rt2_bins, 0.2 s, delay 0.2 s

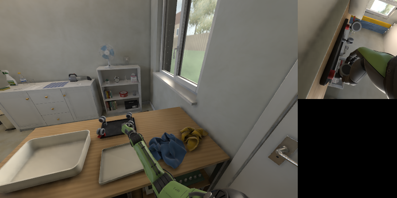R 738 -285 829, 71 -64 -29, 69 71 15, 41, tips 13 19 124, 24 75 125, 5 76 125, -11 43 56. Base. Head -35 28. Camera 125 -53 1418, 73 -51 -47, -57 -82 0

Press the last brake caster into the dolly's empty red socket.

0 128 128 128 128 128 128 164 124 93 141 131 147 133 128 145 134 128 128 128 128 128 128 128 128
